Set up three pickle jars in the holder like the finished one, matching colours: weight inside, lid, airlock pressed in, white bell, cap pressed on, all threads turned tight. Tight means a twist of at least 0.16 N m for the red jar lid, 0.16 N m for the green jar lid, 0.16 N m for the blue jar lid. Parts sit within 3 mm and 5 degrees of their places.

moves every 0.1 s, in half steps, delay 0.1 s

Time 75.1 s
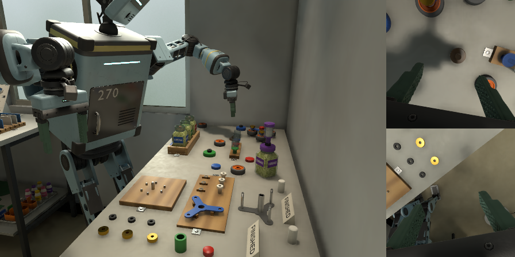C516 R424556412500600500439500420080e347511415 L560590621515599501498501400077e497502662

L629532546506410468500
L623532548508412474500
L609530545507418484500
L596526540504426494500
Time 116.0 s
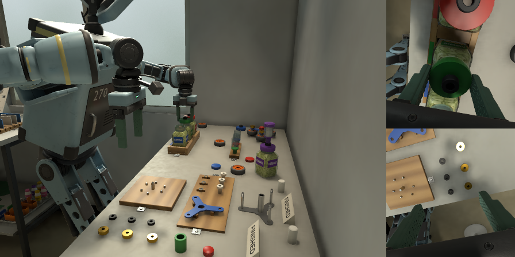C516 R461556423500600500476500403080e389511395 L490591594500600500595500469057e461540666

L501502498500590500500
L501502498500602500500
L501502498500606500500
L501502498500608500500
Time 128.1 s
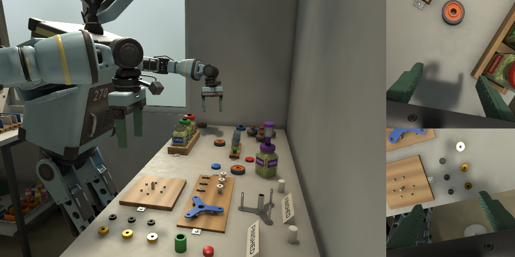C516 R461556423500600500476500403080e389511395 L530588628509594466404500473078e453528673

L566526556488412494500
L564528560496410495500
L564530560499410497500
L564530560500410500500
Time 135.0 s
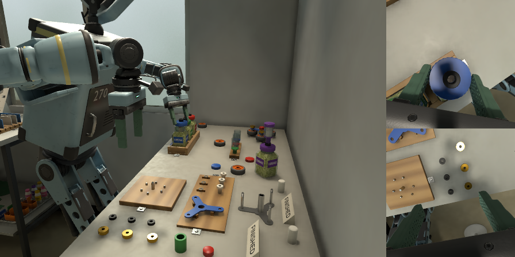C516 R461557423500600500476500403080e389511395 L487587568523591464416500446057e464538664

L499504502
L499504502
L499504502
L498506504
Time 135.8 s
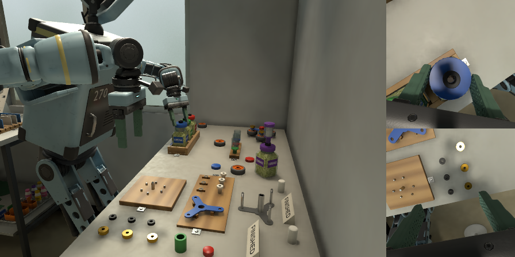C516 R461556423500600500476500403080e389511395 L486588569523590464416500446057e463538665

hold
hold
hold
hold
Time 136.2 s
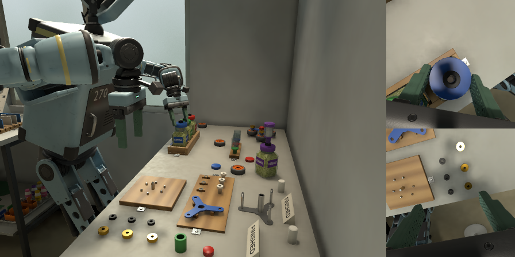C516 R461556423500600500476500403080e389511395 L486588569523591464416500446057e463538665

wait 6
L500502500
L500504500
L499506502
L500500500
hold
hold
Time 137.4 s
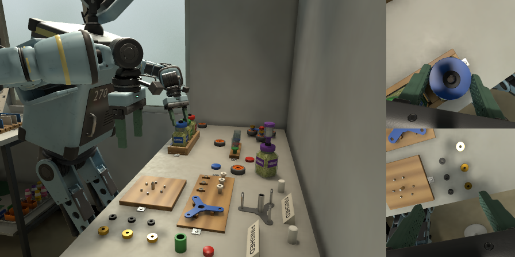C516 R461557423500600500476500403080e389511395 L486588569523591464416500446057e463538665

hold
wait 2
L504492497
L505484494
L507488490
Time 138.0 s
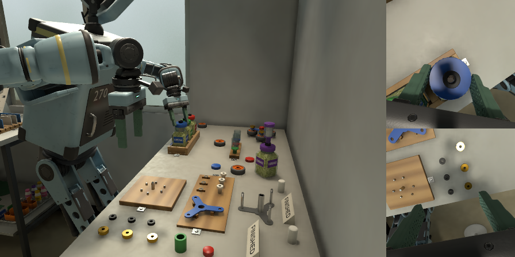C516 R461556423500600500476500403080e389511395 L487587568523591464416500446057e464538664

L507496486
L505498489
hold
hold
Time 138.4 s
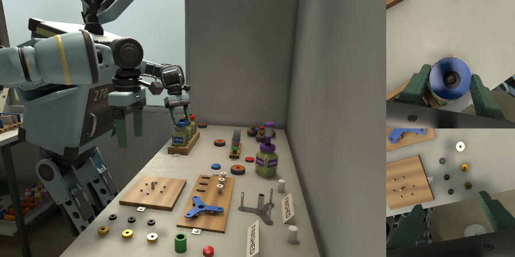C516 R461557423500600500476500403080e389511395 L488586566523591464416500446057e466539662

hold
L499500502
L495500504
L494500508
L495502509
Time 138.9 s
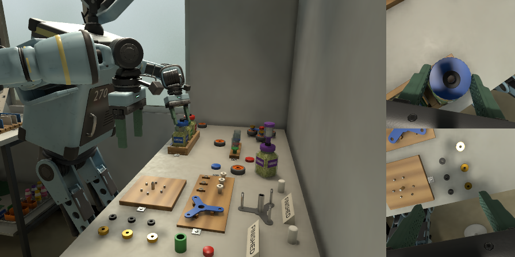C516 R461557423500600500476500403080e389511395 L487586567523591464416500446057e465538663

L496502507501500503500
hold
L500500500500500500500
hold
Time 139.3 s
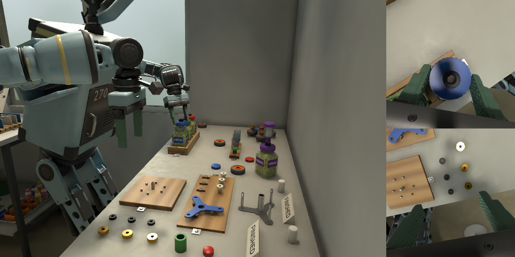C516 R461557423500600500476500403080e389511395 L487586568522591465416500446057e464538664

L500500500
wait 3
L499502502
L499506502
L499506502
L499506502
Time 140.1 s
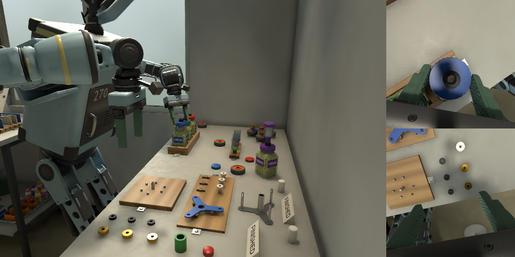C516 R461557423500600500476500403080e389511395 L487587568522591464416500446057e464538664

L499506502
L499506502
L499504502
L499504502
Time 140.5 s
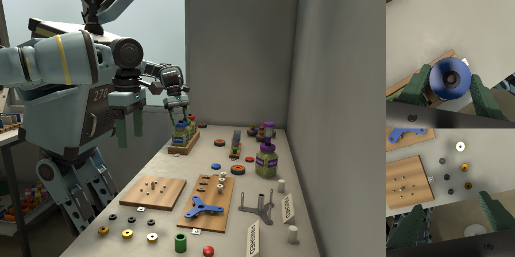C516 R461557423500600500476500403080e389511395 L486588569522591465416500446057e463538665

L499504502
L498506504
L498508504
L500500500
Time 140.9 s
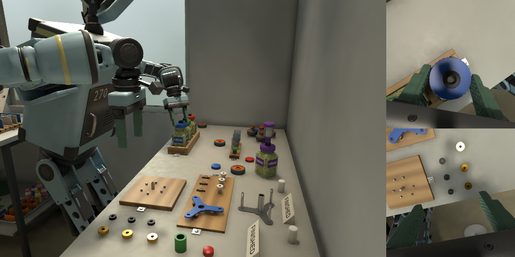C516 R461557423500600500476500403080e389511395 L486588569522591464416499446057e463538665

hold
hold
hold
hold
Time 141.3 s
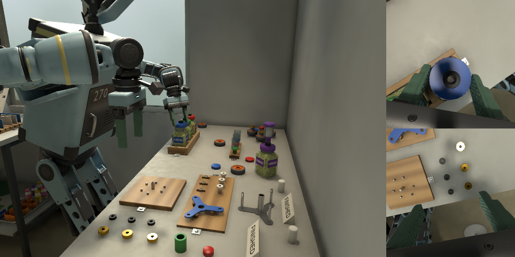C516 R461556423500600500476500403080e389511395 L486588569522591465416500446057e463538665

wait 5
L499500502
L499502502
L499504502
L499508502
L500500500
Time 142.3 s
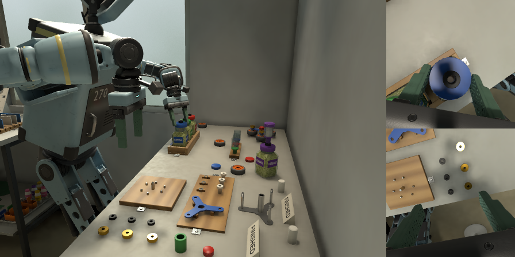C516 R461556423500600500476500403080e389511395 L486588569522591464416500446057e463538665

hold
hold
hold
hold
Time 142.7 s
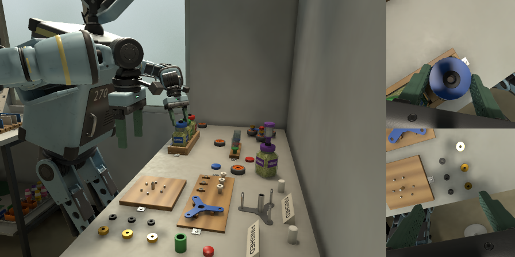C516 R461556423500600500476500403080e389511395 L486588569522591465416500446057e463538665

hold
L504490497
L505482494
L508486488
L507496486
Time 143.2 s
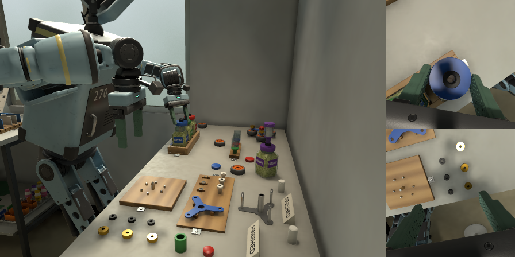C516 R461556423500600500476500403080e389511395 L487586568522591465416500446057e465538664

L505500489
hold
hold
hold
L498500504
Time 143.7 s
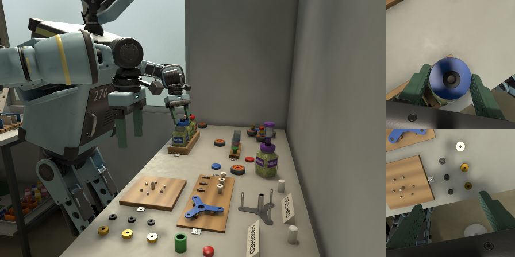C516 R461556423500600500476500403080e389511395 L488586566522591465416500446057e466539662

L495500506
L494500508
L495500509
L497502505
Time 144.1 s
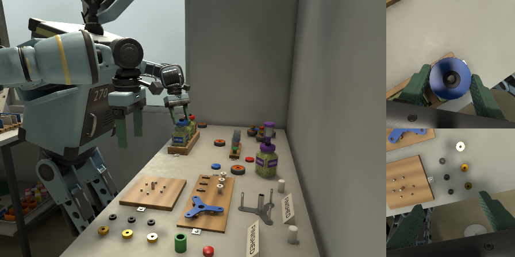C516 R461556423500600500476500403080e389511395 L487586568522591465416500446057e465538663

L499502502
hold
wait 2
L499502502
L499504502
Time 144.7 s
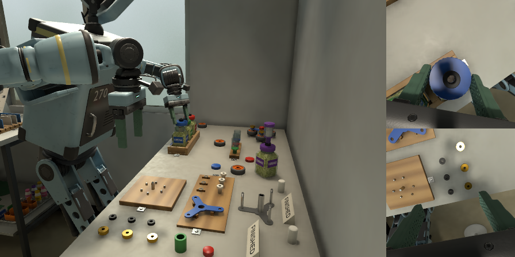C516 R461557423500600500476500403080e389511395 L487586568522591465416500446057e464538664

L497506501
L499506502
L499506502
L499504502
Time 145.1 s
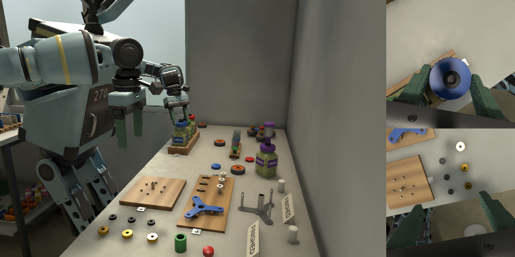C516 R461557423500600500476500403080e389511395 L486587569522591464416500446057e463538665

L499504502
L499506502
L499506502
L497504501
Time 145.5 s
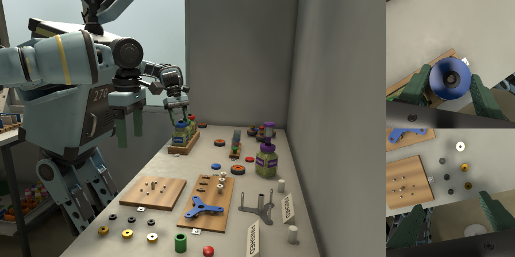C516 R461556423500600500476500403080e389511395 L486588569522591464416500446057e463538665

L500500500
hold
hold
hold
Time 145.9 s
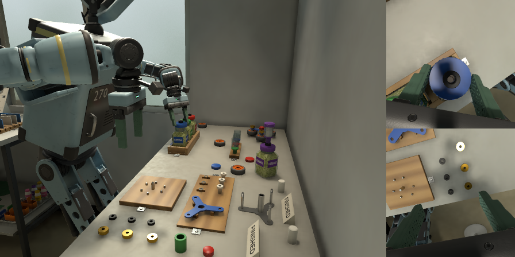C516 R461557423500600500476500403080e389511395 L486588569522591465416500446057e463538665

hold
hold
hold
L499500502
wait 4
L499502502
L499504502
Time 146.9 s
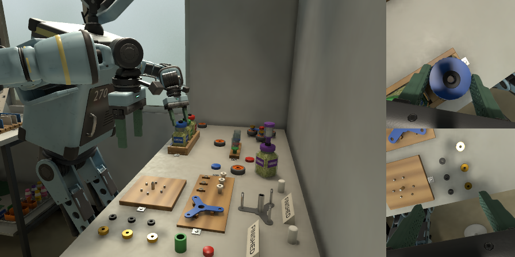C516 R461557423500600500476500403080e389511395 L486588569522591465416500446057e463538665

L499506502
L500500500
hold
hold
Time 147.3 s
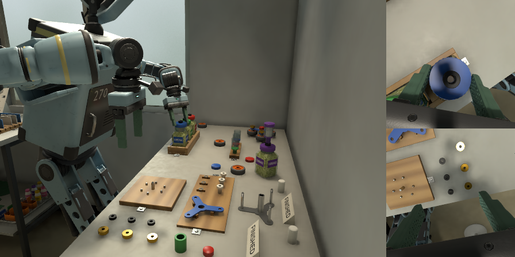C516 R461557423500600500476500403080e389511395 L486588569522591464416499446057e463538665

hold
hold
hold
L500492500500504500500
L499486497500510500500
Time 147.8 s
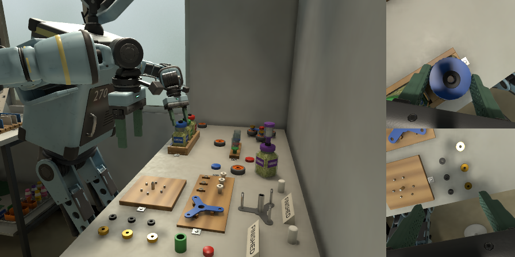C516 R461557423500600500476500403080e389511395 L486588569522591464415500447057e463538665

L498488495500528500500
L496494494500546500500
L495498493499560502500
L494498490499564502500
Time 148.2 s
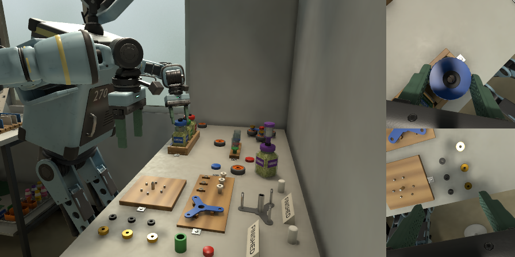C516 R461556423500600500476500403080e389511395 L485586568509591459403499476057e463536666

L495498493500552500500
L497498496501536498500
L498500499500518500500
hold
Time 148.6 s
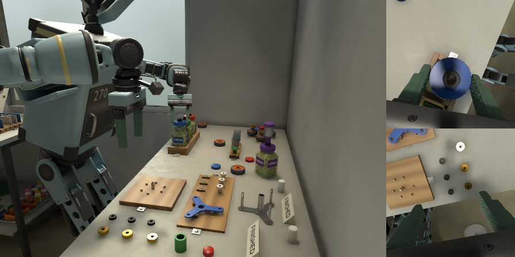C516 R461557423500600500476500403080e389511395 L485586567497591458400499505057e465536664

hold
hold
L500500504
L500500509
L500500509
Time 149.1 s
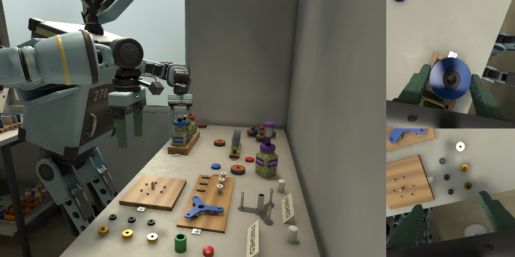C516 R461557423500600500476500403080e389511395 L485586568497591458400499505057e464536665

L500502509
L502504510
L502504510
L499506506
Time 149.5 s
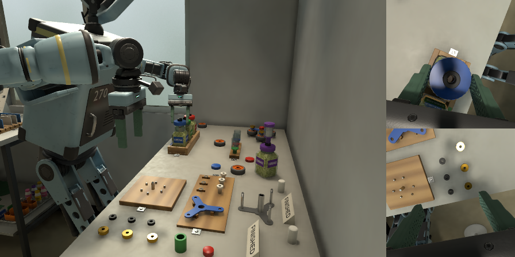C516 R461557423500600500476500403080e389511395 L485586570497591458400499505057e462535666

L499508502
L500510500
L500510500
L500510500
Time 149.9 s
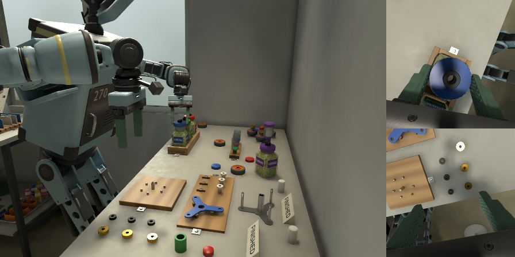C516 R461557423500600500476500403080e389511395 L485588570497591458400499505057e462535666

L500510500
L500500500
hold
hold
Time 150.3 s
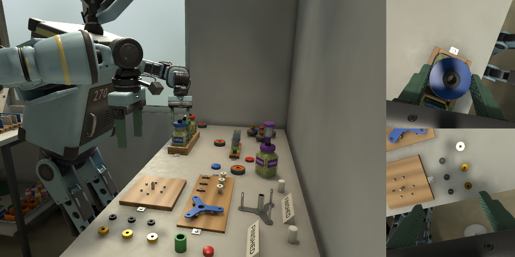C516 R461557423500600500476500403080e389511395 L485588570497591458400499505057e462536666

hold
hold
hold
L502498501
L502496501
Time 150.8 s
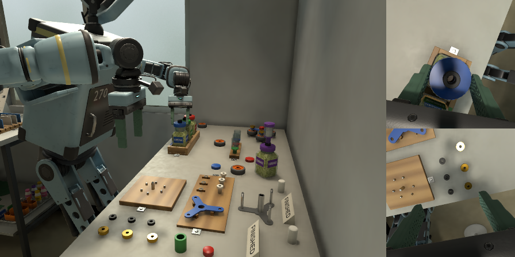C516 R461556423500600500476500403080e389511395 L484588570497591458400499505057e462536666

hold
L500504500
L500508500
L500510500
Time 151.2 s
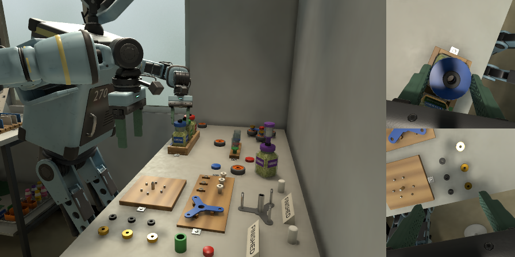C516 R461556423500600500476500403080e389511395 L485588570497591458400499505057e462536666

L500500500
hold
hold
hold
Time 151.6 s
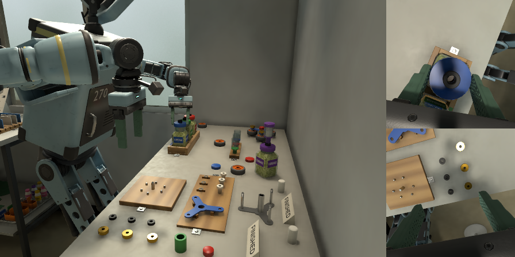C516 R461557423500600500476500403080e389511395 L485588570497591458400499505057e462536666

hold
hold
L499490497
L499482493
L500486487
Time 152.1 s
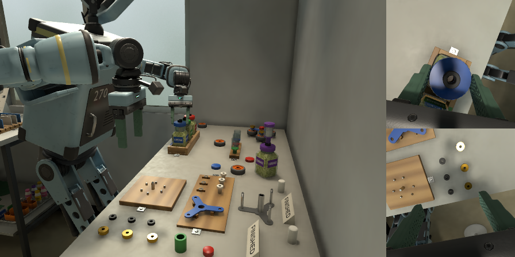C516 R461556423500600500476500403080e389511395 L485587569497591458400499504057e463535666

L500496482
L499500488
L500500496
hold
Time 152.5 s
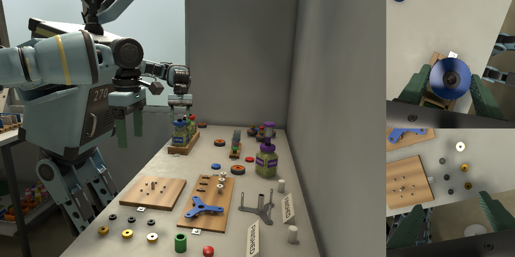C516 R461557423500600500476500403080e389511395 L485586567497591458400499504057e465537664

hold
hold
L500500504
L500502509
L500502509
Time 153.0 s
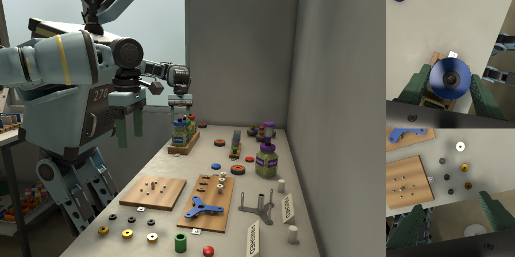C516 R461557423500600500476500403080e389511395 L485586568497591458400499505057e464536665

L500502509
L500502509
L500502509
L502502505
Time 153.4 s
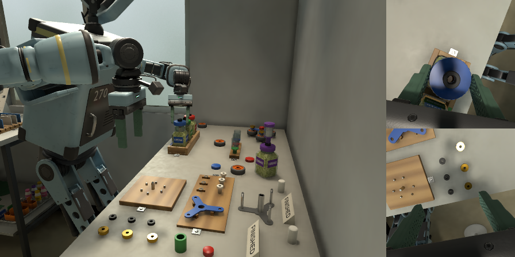C516 R461557423500600500476500403080e389511395 L485587570497591458400499505057e462535666

hold
L500504500
L500506500
L500508500
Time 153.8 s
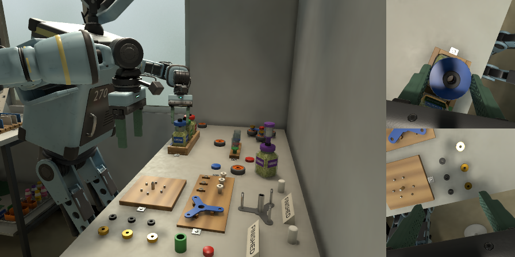C516 R461557423500600500476500403080e389511395 L485587570497591458400499505057e462536666

L500510500
L500512500
L500512500
L500510500
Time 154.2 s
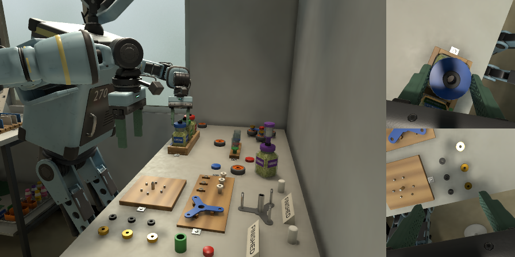C516 R461557423500600500476500403080e389511395 L485590570497591458400499505057e462536666

L500510500
hold
L499500502
hold
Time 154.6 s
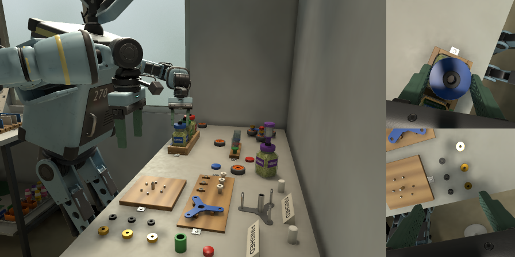C516 R461557423500600500476500403080e389511395 L485590570497591458400499505057e462537666

hold
hold
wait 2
L502500501500500500511
hold
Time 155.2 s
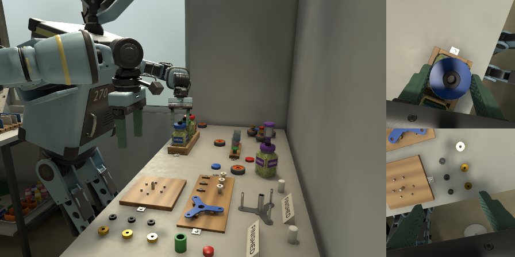C516 R461557423500600500476500403080e389511395 L485590570497591458400499505057e462537666

hold
hold
L500500500503488499500
L502500501507468499500
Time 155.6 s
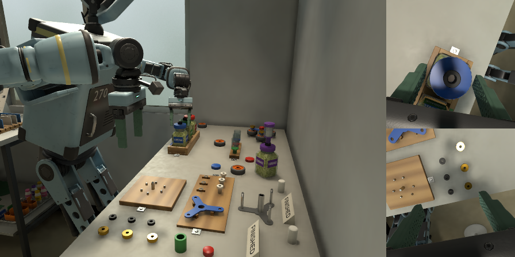C516 R461556423500600500476500403080e389511395 L485590570498591458400499503068e462537666

L504502500509446500500
L506502501512428504500
L505502503512416506500
L504502505512412506500
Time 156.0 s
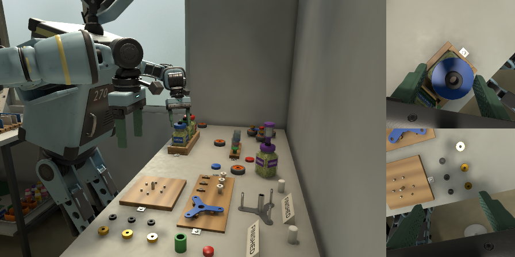C516 R461556423500600500476500403080e389511395 L486590570513594468408499460068e464539664

L503502504512408508500
L501500503510406512500
L501500503507408513500e534526450
L498502504506408514500
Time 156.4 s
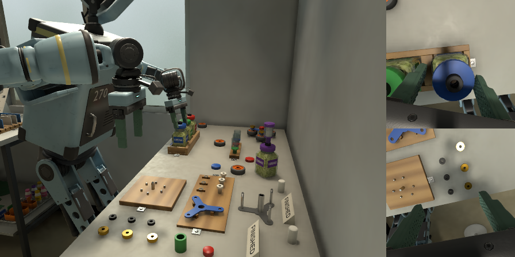C516 R461556423500600500476500403080e389511395 L486590571521597491463499407068e472547653

L496502503503408515500
L495502502499408515500e520508470
L496500500497408514500e523482482
L496500498495410513500e516482490
